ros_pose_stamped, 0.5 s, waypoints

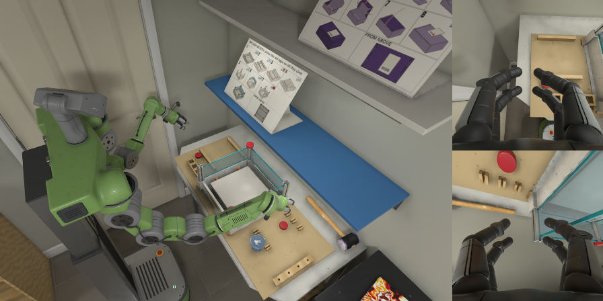R 717 -307 186, 64 28 -72, -39 92 0, 56, tips 19 -36 147, 18 36 147, -18 36 146, -18 -36 146. L 542 400 229, 64 0 -77, 1 -100 0, 18, tips 18 17 147, 18 -17 147, -18 -17 146, -18 17 146. Base. Camera 117 -812 1240, 36 61 -70, 86 -51 0
right_pose: {position: {x: 0.7171, y: -0.3067, z: 0.1862}, orientation: {x: -0.185, y: 0.907, z: 0.077, w: 0.370}}
right_gripper: {position: 0.0558}
right_thumb: {thumb_x: 0.0185, thumb_y: -0.0360, thumb_z: 0.1471}
right_index: {index_x: 0.0184, index_y: 0.0358, index_z: 0.1467}
right_middle: {middle_x: -0.0184, middle_y: 0.0356, middle_z: 0.1464}
right_ring: {ring_x: -0.0184, ring_y: -0.0356, ring_z: 0.1465}
left_pose: {position: {x: 0.5422, y: 0.4003, z: 0.2292}, orientation: {x: 0.940, y: 0.004, z: 0.342, w: 0.000}}
left_gripper: {position: 0.0180}
left_thumb: {thumb_x: 0.0181, thumb_y: 0.0171, thumb_z: 0.1465}
left_index: {index_x: 0.0184, index_y: -0.0170, index_z: 0.1469}
left_middle: {middle_x: -0.0184, middle_y: -0.0171, middle_z: 0.1461}
left_ring: {ring_x: -0.0184, ring_y: 0.0169, ring_z: 0.1463}
base: {forward: 0.0000, left: 0.0000, turn_left: 0.000}

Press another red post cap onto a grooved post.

right_pose: {position: {x: 0.7212, y: -0.3547, z: 0.0770}, orientation: {x: -0.177, y: 0.917, z: 0.071, w: 0.350}}
right_gripper: {position: 0.0561}
right_index: {index_x: 0.0184, index_y: 0.0361, index_z: 0.1468}
left_pose: {position: {x: 0.5424, y: 0.4001, z: 0.2292}, orientation: {x: 0.940, y: 0.005, z: 0.342, w: 0.001}}
left_gripper: {position: 0.0182}
left_index: {index_x: 0.0184, index_y: -0.0170, index_z: 0.1471}
left_middle: {middle_x: -0.0184, middle_y: -0.0171, middle_z: 0.1459}
left_ring: {ring_x: -0.0184, ring_y: 0.0175, ring_z: 0.1461}
base: {forward: -0.0001, left: 0.0000, turn_left: 0.000}
